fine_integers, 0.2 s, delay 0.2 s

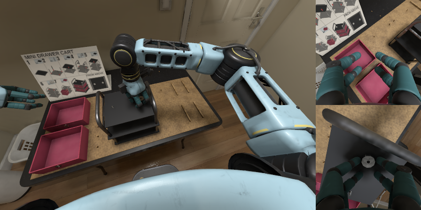R 420 21 231, 0 0 -100, -85 -53 0, 32, tips 19 -24 131, 19 25 131, -19 20 130, -19 -20 130. L 469 409 277, 47 -33 -82, -58 -82 0, 30, tips 19 22 131, 19 -24 131, -19 -23 131, -19 22 131. Base. Camera 124 -12 601, 57 -11 -82, -19 -98 0
42042,2063,23072,27458,-15253,39,3209,1894,-2369,13060,1857,2461,13103,-1857,2028,12968,-1857,-2027,12986,46912,40910,27744,27020,-8557,8539,2978,1905,2240,13126,1857,-2358,13135,-1857,-2302,13115,-1857,2240,13056,0,0,0

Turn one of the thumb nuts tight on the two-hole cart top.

41660,1745,23021,29306,-11280,30,3218,1895,-2401,13054,1857,2432,13101,-1857,2357,13083,-1857,-2427,13086,46920,40900,27754,27024,-8559,8539,2967,1900,2261,13131,1857,-2308,13154,-1857,-2360,13128,-1857,2263,13057,-3,4,4
